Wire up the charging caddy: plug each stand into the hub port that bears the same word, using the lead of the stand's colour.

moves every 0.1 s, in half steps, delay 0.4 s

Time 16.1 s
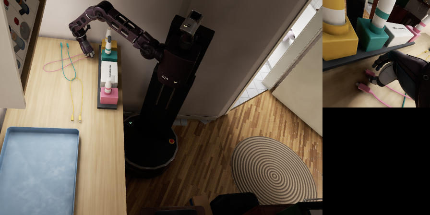C550 R463815583510596525567512427023t512521604i520558605m505557605r492534555l482533550e480721567

R501504498
R503504499
R503506499
R501506496
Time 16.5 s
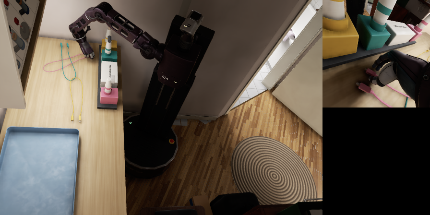C550 R463817583510596525567512427023t512521604i520558605m505557605r492534555l482533550e479723567

R501498498
hold
Rm500501501
hold
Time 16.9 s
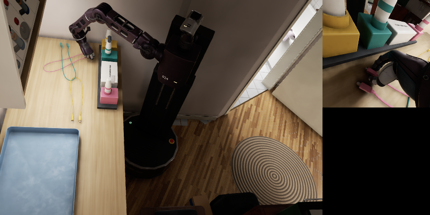C550 R463818583510596525567512427023t512521604i520558605m505557605r492534555l482533550e479724567

hold
hold
Rt500501500i500499500m500499500
R503498497t501506499i500496499m500497499r500500499
R503498499500498500500t501513497i499493498m500493498r500500498l501500498
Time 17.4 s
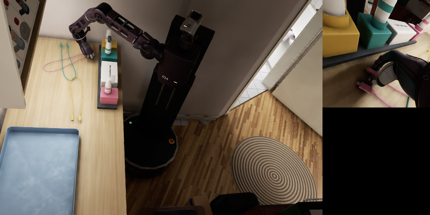C550 R463818583510596525567512427023t512521604i520557605m505557605r492534555l482533550e479724567

R503500499t502519494i499490497m500491496r500500497
R503500499502498501500t500496501i500502501m500502501r500500501l500500501
Rt499491503
Rt499490503i501505502m500505502
Rt500502501i501497501m500496501
Rt500507500i500494500m500495500
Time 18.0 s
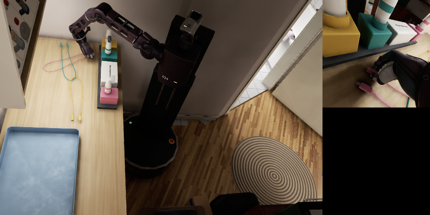C550 R463818583510596525568512428008t513531602i519552604m505552604r492534553l482533548e479723567

Rt500508499i500492499m500495500
Rt500507499i500492499m500494499
Rt500501500i500498500
Rt501508497i499497498m500497498l501500499
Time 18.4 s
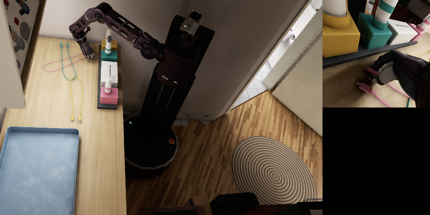C550 R463818583509596526568513428013t513526605i520552606m505552606r492534555l482533550e479723567

Rt502517494i498494497m499495497r500500498l501500498
Rt503523490i498490496m499492495
Rt502521491r500500497l501500498
Rt502519492i498489496m500491496l501500498
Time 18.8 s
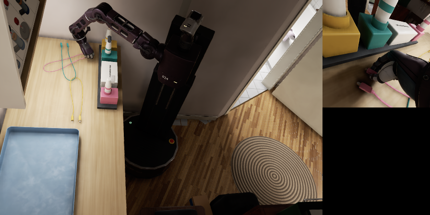C550 R463818583509596526568513428008t512528605i520549606m506549605r492534555l482533550e479723567

Rr500500498
Rr500500498l500500498
hold
Rm499490495r500500498l500500498
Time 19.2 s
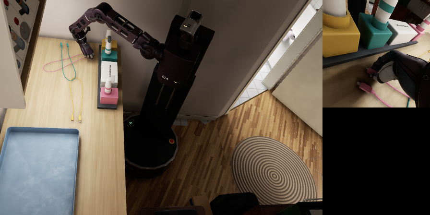C550 R463818583509596526568513428006t513531604i521549605m505550605r492534553l483533547e479723567

hold
Rr500500498l500501498
hold
R501494496
R501472490499492504500t503519492r500501499l500501499
R498450480497482508500
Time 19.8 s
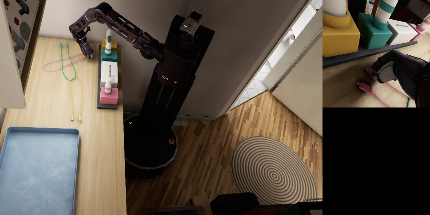C550 R463818583509596526568513428006t513531604i521549605m506550605r492533549l482533544e479723567

R497446467494470511500
R494454456492460516500
R492466451490456518500r500501499l500501500
R491474452488456517500
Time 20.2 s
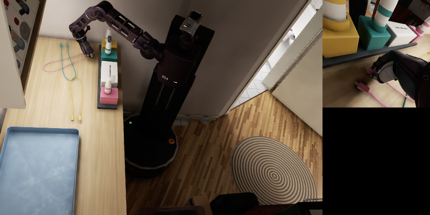C550 R463811581503597525574514434006t513531604i521549605m506550605r492534548l482534543e481717567

R489480452486456516500
R489484452485456514500
R491488452483456513500
R491488452483456513500
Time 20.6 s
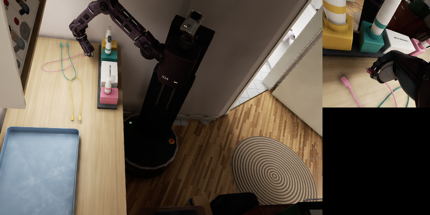C550 R461805572486598517588520457006t513531604i521549605m506550605r492535547l482535543e485706566

R494486451483456513500
R494486449483456513500
R497484448483456511500
R497482446483456511500
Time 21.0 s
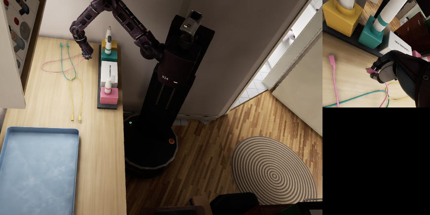C550 R458802561474597498596526485006t513531604i521549605m506550605r492535547l482535543e488702566

R502480444483456513500
R508478441482456515500
R513474439483456518500
R517472438483458519500
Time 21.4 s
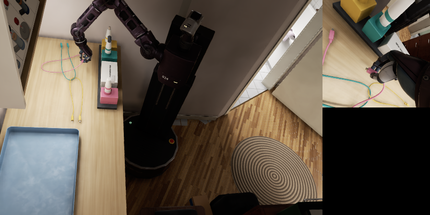C550 R456798548470592474592535516006t513531604i521549605m506550605r492535547l482535543e490700567

R522472442483464519500
R521474450485470518500
R514484471492482510500
R506494489497494503500
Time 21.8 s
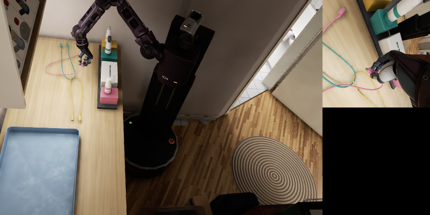C550 R459793536470584455580548536006t513531604i521549605m506550605r492535547l482535543e493697569

hold
hold
R503500499
hold
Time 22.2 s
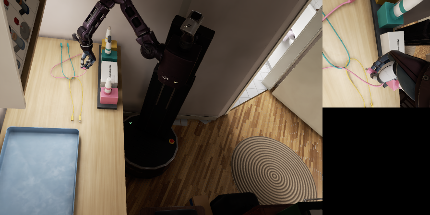C550 R462790529470578445570557544006t513531604i521549605m506550605r492535547l482535543e496694570

hold
R503502499
hold
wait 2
B503503496
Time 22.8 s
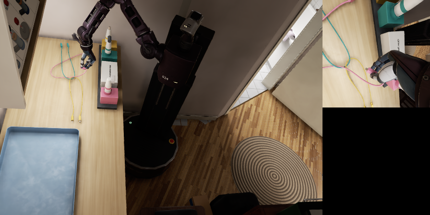C550 R461790529470578445570557543006t513531604i521549605m506550605r492535547l482535543e496694570

B511512483
B522524467
R505496491 B530533455
Rt503518493i497488495r499501500 B532535452
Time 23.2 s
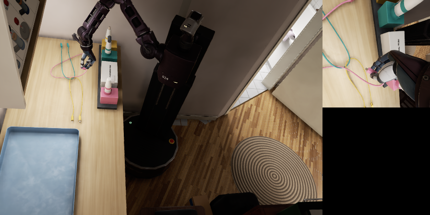C550 R462790529470578445570557543006t513531604i521549605m506550605r492535547l482535543e496695570

B528531458
B521523469
B510511484
B506509487
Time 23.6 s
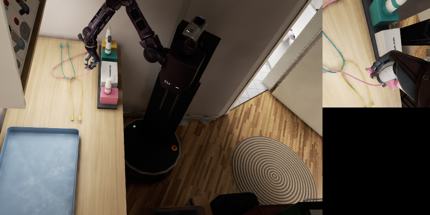C550 R470790529464578449574557535006t513531604i520549605m506550605r492535547l482535543e508694566

B512519476
B521532461
R512492485 B526540452
B525539453
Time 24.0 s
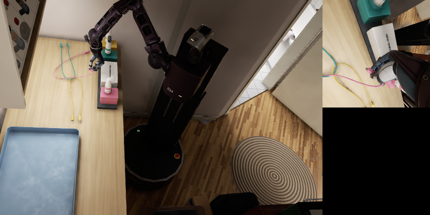C550 R473791531460578452577557529006t513531604i520549605m506549605r491536547l482535543e515695564

B520532462
B511518478
B505509488
B506514483
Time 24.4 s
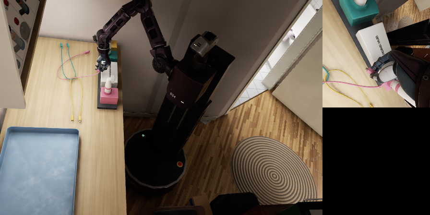C550 R487789528454578458580557519006t513531604i520549605m506549605r491536547l482535543e530694558

B512528468
B517540455
B518544452
B516539457
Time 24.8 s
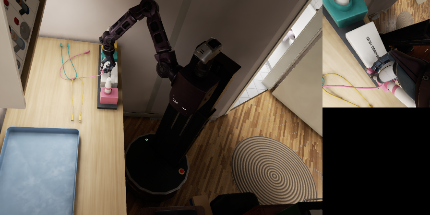C550 R490791531452578460581557513006t513531604i520549605m506549605r491536547l482535543e537695555

B511528469
B505513486
hold
hold
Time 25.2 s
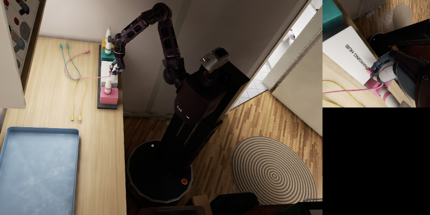C550 R505789527447578467582557504006t513531604i520549605m506549605r491536547l482535543e554694548

hold
hold
hold
hold
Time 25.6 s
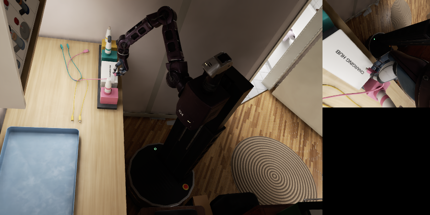C550 R506790529446578468582557502006t513531604i520549605m506549605r491536547l482535543e557695546

hold
hold
hold
hold
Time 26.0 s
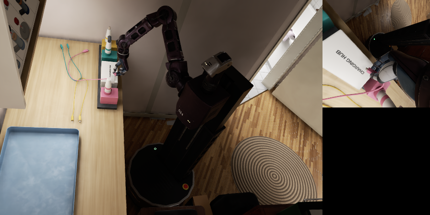C550 R507790528446578468582557502006t513531604i520549605m506549605r491536547l482535543e557694546

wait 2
R513494498498480506500
R523490500495462513500
R530488500492454516500t502519493i498489496m499491496
R530490500491454514500
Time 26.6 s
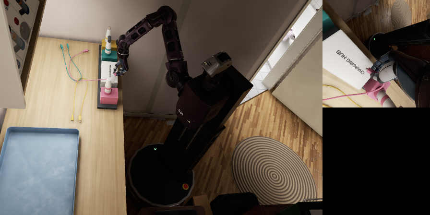C550 R507790528446578468582557502006t513531604i520549605m506549605r491536547l482535543e557695546

R528492497491454514500
R527492495488454515500
R528492493487454514500
R529492489485456512500
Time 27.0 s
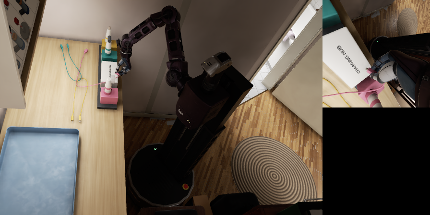C550 R512788528451572451574565520006t513531604i520549605m506549605r491536547l482535543e566696551

R529494484483458513500
R531496479478458514500
R533500467473462516500
R531506452470466519500
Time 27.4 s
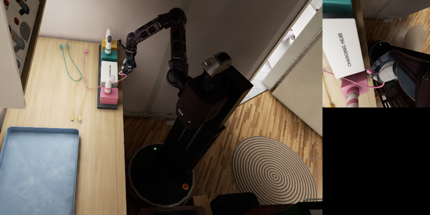C550 R518786527464561430556574536006t513531604i520549605m506549605r491536547l482535543e576702556

R530510438469472521500
R527514429469476521500
R520516429472482520500
R513514439477488517500
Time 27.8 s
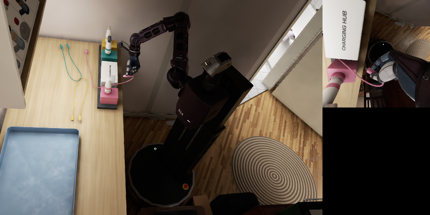C550 R525785521481544412536586535006t513531604i520549605m506549605r491536547l482535543e584711560

R508508465486496510500
hold
R501500496500500500500
R499498497
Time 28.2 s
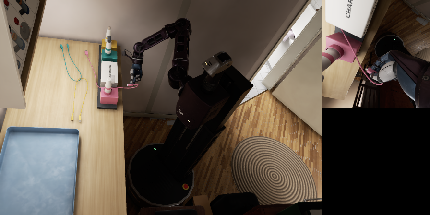C550 R531788505492519402516597518006t513531604i520549605m506549605r491536547l482535543e587722564

hold
R499504497
R498522499497502503500
R496544501492502506500
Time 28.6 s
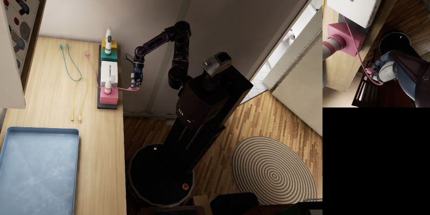C550 R532788504492517402514598516006t513531604i520549605m506549605r491536547l482535543e588723564

R491562501487504506500
R487570502487504508500t501518492
R485564501489504509500
R485554499491502508500
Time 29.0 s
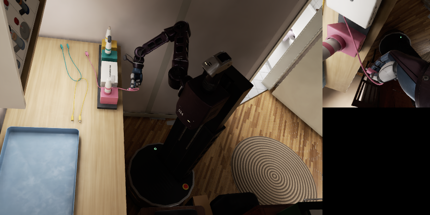C550 R531791504491515402513598514006t513531604i520549605m506549605r491536547l482535543e587727565

R486540497494502504500
R489526496
R492516497
hold
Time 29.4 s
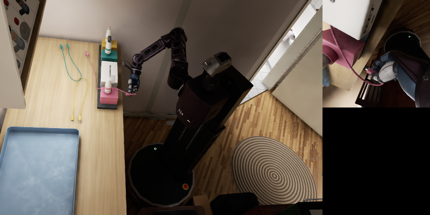C550 R529805505488504401507600503006t512531604i520549605m506549605r491536547l482535543e585741566

R499502497
R499500497500500500500
hold
hold
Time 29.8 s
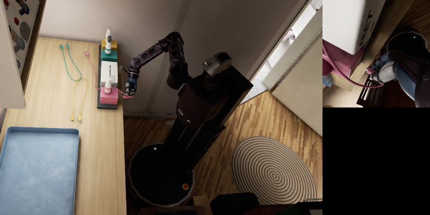C550 R526810505487502401506600501006t512531604i520549605m506549605r491536547l482535543e583745566

hold
hold
hold
R499498497
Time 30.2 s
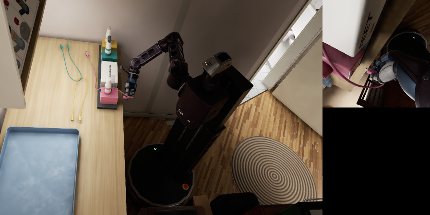C550 R526810505487502401506600501006t512531604i520549605m506549605r491536547l482535543e582745566

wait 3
R493500496t503518493
R487502494500502500500
R483502494
R483502494
R485500495
R487500495
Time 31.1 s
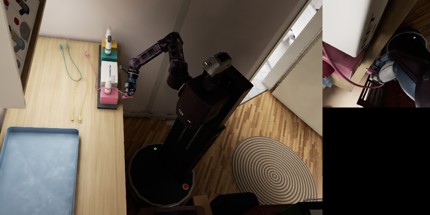C550 R525810504487502401506600501006t512531604i520549605m506549605r491536547l482535543e581745566

R491500497
R492500497
R495500496
R496498494
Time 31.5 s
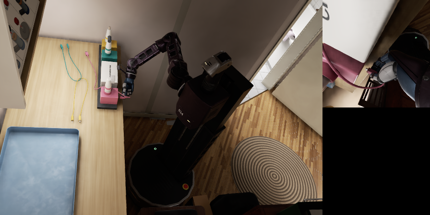C550 R522810504486502401506600501006t512531604i520549605m506549605r491536547l482535543e578746565

hold
R496498499
hold
R496498499
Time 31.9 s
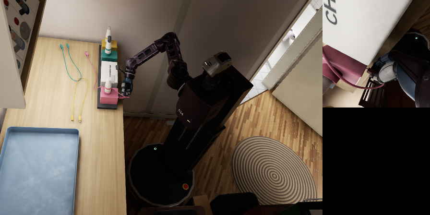C550 R520810503486502401506600501006t512531604i520549605m505549605r491536547l482535543e577746565

R496500499
R496502499
R497504497
R498502495
